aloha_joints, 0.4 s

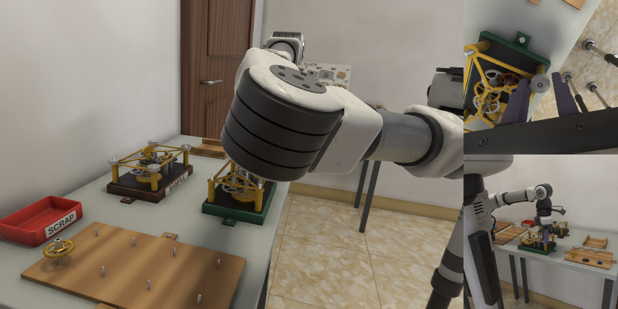R joints -48 96 70 134 72 100 143, 545 -108 84, 0 0 -100, -78 -63 0, 31. Torso joints 525. Base. Camera 470 513 294, 25 -91 -33, -96 -29 6
[-0.840, 1.677, 1.224, 2.341, 1.253, 1.742, 2.490, 0.28, 0.525, 0.000, 0.000, 0.000]

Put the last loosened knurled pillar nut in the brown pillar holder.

[-0.827, 1.634, 1.207, 2.340, 1.268, 1.782, 2.782, 0.18, 0.525, 0.000, 0.000, 0.000]
